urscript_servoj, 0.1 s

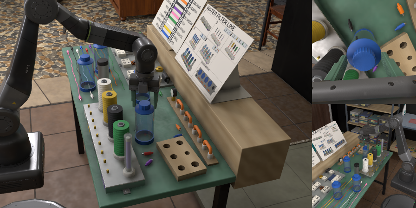R joints -4 33 77 0 70 -65, 576 -29 171, 0 0 -100, 93 -36 0, 70. Torso joints 395. Base. Camera 330 -1165 957, 21 80 -56, 97 -23 2
servoj([-0.0704, 0.5695, 1.3482, 0.0012, 1.2218, -1.1374])
rq_move(93)
set_torso([0.395])
set_base([0.000, 0.000, 0.0000])

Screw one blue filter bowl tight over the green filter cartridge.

rq_move(172)
